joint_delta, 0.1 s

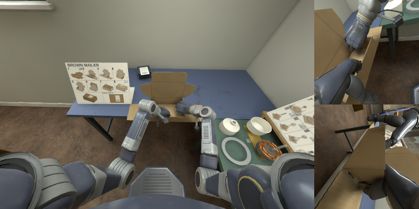R joints 5 10 6 87 45 -63 -116, 553 -173 803, 69 -8 -72, 16 99 3, 0, tips 6 36 124, 21 46 124, 5 49 123, -12 49 122, -29 50 110. L joints -39 21 16 88 10 -82 -21, 439 -40 807, -15 3 -99, -68 72 12, 75, tips 15 -1 125, 21 -92 126, 4 -91 125, -12 -94 122, -28 -94 107. Torso joints 579. Base. Head 0 53. Camera 104 -1 1433, 61 0 -79, 0 -100 0

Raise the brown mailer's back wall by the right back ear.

R499505499475501503495501t513538481i497484491m500496498r501494498l501498500 L500506499492500498503496t500497499i500504500m500503500r500504500l500504502 B500500500
